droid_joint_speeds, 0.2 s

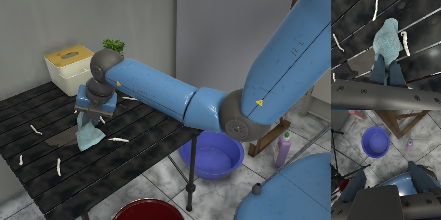R joints -10 -22 145 0 -101 35, 345 -169 564, 37 7 -93, -38 -90 -22, 94. L joints 24 14 84 -1 -74 124, 566 442 446, 37 19 -91, -45 -82 -35, 12. Torso joints 318. Camera -81 632 984, 65 -45 -61, -57 -82 0

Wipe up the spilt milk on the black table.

[0.00, 0.00, 0.00, 0.00, 0.00, 0.00, 0.00, 0.01, 0.14, -0.20, 0.05, 0.03, -0.17, 0.93, 0.000]
